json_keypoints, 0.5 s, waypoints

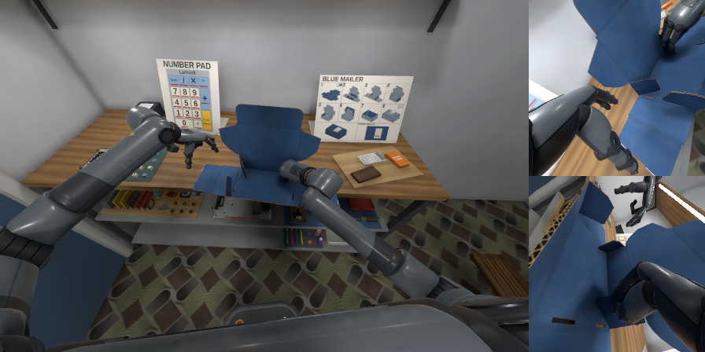R 571 -144 904, 55 -12 -83, 58 76 28, 0, tips 13 39 121, 24 52 125, 6 51 125, -14 43 56. L 630 175 981, 3 0 -100, -70 71 -2, 96, tips 17 13 122, 29 -106 123, 6 -107 124, -13 -40 66. Base. Head -6 49. Camera 124 -8 1434, 65 -6 -76, -10 -100 0
{"right": {"points": [504.9, -130.2, 1003.4, 564.8, -151.7, 901.1, 576.4, -136.4, 906.7], "thumb": [12.6, 38.9, 121.3], "index": [23.9, 52.4, 125.1], "middle": [5.6, 50.9, 125.1], "ring": [-13.6, 43.0, 56.2]}, "left": {"points": [626.2, 174.9, 1101.4, 589.3, 216.7, 980.3, 670.8, 134.2, 982.5], "thumb": [16.6, 12.9, 121.6], "index": [29.1, -106.4, 123.0], "middle": [5.6, -107.5, 124.5], "ring": [-13.1, -40.2, 66.4]}, "base": [0.0, 0.0, 0.000], "head": [-0.100, 0.862]}

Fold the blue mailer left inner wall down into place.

{"right": {"points": [507.9, -130.5, 990.6, 565.6, -151.6, 887.1, 577.3, -136.3, 892.4], "thumb": [20.3, 64.5, 109.7], "index": [22.6, 35.3, 117.5], "middle": [5.6, 35.0, 115.6], "ring": [-13.6, 43.1, 56.1]}, "left": {"points": [666.1, 153.0, 1067.8, 600.6, 174.2, 953.7, 710.8, 139.8, 942.9], "thumb": [17.0, 12.3, 121.8], "index": [29.2, -106.4, 122.9], "middle": [5.6, -107.5, 124.2], "ring": [-13.1, -40.2, 66.0]}, "head": [-0.102, 0.862]}
